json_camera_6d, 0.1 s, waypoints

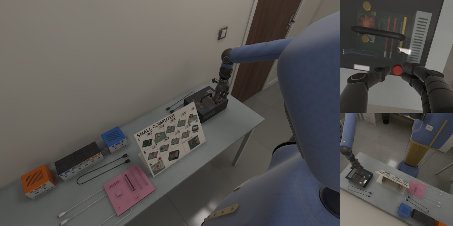R 360 -94 1347, 3 67 74, 75 -51 43, 27, tips 0 -26 177, 15 24 178, -15 24 178. Base. Camera 1065, -3 -67 -74
{"arm": {"position": [0.360, -0.094, 1.347], "rotation": [-0.666, -0.539, 0.516, 0.745, -0.512, 0.427], "gripper": 0.027, "thumb": [0.000, -0.026, 0.177], "index": [0.015, 0.024, 0.178], "middle": [-0.015, 0.024, 0.178]}, "base": [0.000, 0.000, 0.000]}

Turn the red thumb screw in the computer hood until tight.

{"arm": {"position": [0.359, -0.094, 1.347], "rotation": [-0.661, -0.541, 0.519, 0.749, -0.509, 0.424], "gripper": 0.027, "thumb": [0.000, -0.024, 0.177], "index": [0.015, 0.024, 0.178], "middle": [-0.015, 0.022, 0.178]}, "base": [0.000, 0.000, 0.000]}
